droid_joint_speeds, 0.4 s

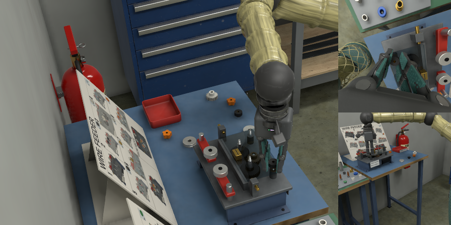R joints 116 32 78 91 -68 -92 17, 775 -78 132, 0 1 -100, 65 -76 -1, 20. Torso joints 444. Camera 1400 611 1009, -37 -70 -61, -84 54 -11

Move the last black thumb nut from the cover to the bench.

[-0.12, 0.01, 0.18, -0.01, -0.10, -0.12, -1.91, 1.00, -0.002]
